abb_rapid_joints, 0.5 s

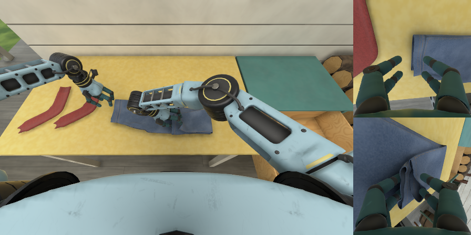R joints 78 -22 -120 54 -93 104 -11, 395 2 840, 1 -67 -74, 0 -74 67, 31, tips 19 -24 131, 19 23 131, -19 23 131, -19 -24 131. L joints 95 66 -114 93 -84 68 -65, 479 352 887, 1 -10 -99, 0 -100 10, 41, tips 19 29 131, 19 -28 131, -19 -28 131, -19 29 131. Torso joints 721. Base. Head 0 62. Camera 118 3 1402, 47 0 -88, 0 -100 0
T_ROB_R: MoveAbsJ [77.5,-22.2,-120.5,53.7,-93.2,103.6,-11.3], vmax, fine, tool0;
T_ROB_R: g_MoveTo 30.9;
T_ROB_R: Set_thumb [18.7,-23.6,130.9];
T_ROB_R: Set_index [18.6,23.5,131.1];
T_ROB_R: Set_middle [-18.6,23.3,131.4];
T_ROB_R: Set_ring [-18.6,-23.9,131.0];
T_ROB_L: MoveAbsJ [94.6,65.9,-113.5,93.3,-84.1,67.6,-65.0], vmax, fine, tool0;
T_ROB_L: g_MoveTo 40.9;
T_ROB_L: Set_thumb [18.6,29.0,130.9];
T_ROB_L: Set_index [18.6,-28.1,130.5];
T_ROB_L: Set_middle [-18.6,-28.4,131.2];
T_ROB_L: Set_ring [-18.6,28.8,130.9];
Set_torso [720.7];
Set_base [0.0,0.0,0.0];
Set_head [-0.1,62.0];

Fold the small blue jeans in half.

T_ROB_R: MoveAbsJ [78.4,-21.6,-118.1,54.9,-93.0,100.9,-10.9], vmax, fine, tool0;
T_ROB_R: g_MoveTo 69.5;
T_ROB_R: Set_thumb [18.7,-42.5,130.8];
T_ROB_R: Set_index [18.6,43.1,131.0];
T_ROB_R: Set_middle [-18.6,43.1,130.9];
T_ROB_R: Set_ring [-18.6,-42.8,131.0];
T_ROB_L: MoveAbsJ [94.5,65.9,-113.5,93.2,-84.0,67.6,-65.0], vmax, fine, tool0;
T_ROB_L: g_MoveTo 41.4;
T_ROB_L: Set_thumb [18.6,29.2,130.9];
T_ROB_L: Set_index [18.6,-28.4,130.6];
T_ROB_L: Set_middle [-18.6,-29.1,130.7];
T_ROB_L: Set_ring [-18.6,29.2,131.1];
Set_base [0.0,0.1,0.0];
